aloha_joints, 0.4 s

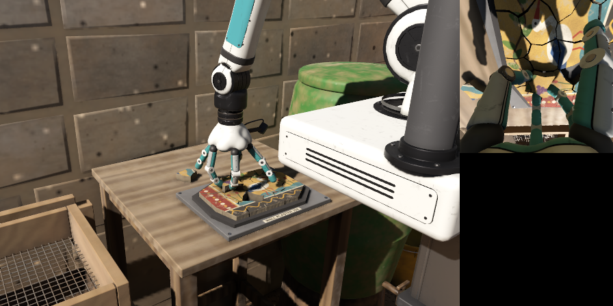R joints -13 37 124 0 19 -110, 464 97 54, 0 0 -100, -55 84 0, 37, tips 0 -25 147, 102 -33 138, 17 22 147, -15 22 146, -102 -33 138. Torso joints 790. Base. Camera -282 618 488, 76 -53 -37, -57 -82 1
[-0.234, 0.648, 2.160, 0.006, 0.331, -1.923, 0.23, 0.000, -0.025, 0.147, 0.102, -0.033, 0.138, 0.017, 0.022, 0.147, -0.015, 0.022, 0.146, -0.102, -0.033, 0.138, 0.790, 0.000, 0.000, 0.000]

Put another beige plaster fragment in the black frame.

[-0.235, 0.660, 2.158, 0.007, 0.320, -1.922, 0.14, 0.000, -0.021, 0.145, 0.102, -0.033, 0.137, 0.013, 0.018, 0.145, -0.013, 0.021, 0.146, -0.102, -0.033, 0.138, 0.790, 0.000, 0.000, 0.000]
